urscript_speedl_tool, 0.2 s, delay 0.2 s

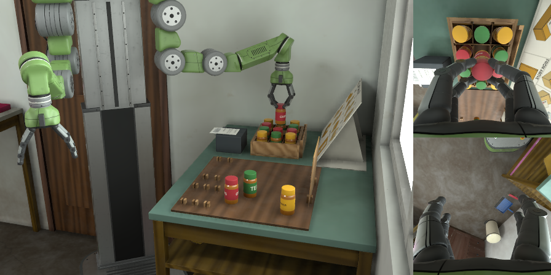R -468 481 1229, 0 100 0, 95 0 30, 126, tips 18 -74 147, 18 74 147, -18 74 147, -18 -74 147. L 305 521 1875, 0 100 0, 96 0 -27, 19, tips 19 17 146, 18 -17 146, -18 -16 146, -18 16 146. Base. Camera 1502, -1 33 94, 100 2 0

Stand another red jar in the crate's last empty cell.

speedl(in_tool([0.000, 0.002, -0.001, 0.00, 0.00, 0.00]), a=5) # right
rq_move(0) # right
set_thumb([0.000, 0.000, 0.000]) # right
set_index([0.000, 0.000, 0.000]) # right
set_middle([0.000, 0.000, 0.000]) # right
set_ring([0.000, 0.000, 0.000]) # right
speedl(in_tool([0.004, -0.003, 0.053, 0.00, 0.00, 0.00]), a=5) # left
rq_move(247) # left
set_thumb([0.000, 0.000, 0.000]) # left
set_index([0.000, 0.000, 0.000]) # left
set_middle([0.000, 0.000, 0.000]) # left
set_ring([0.000, 0.000, 0.000]) # left
set_base([0.000, 0.000, 0.00])
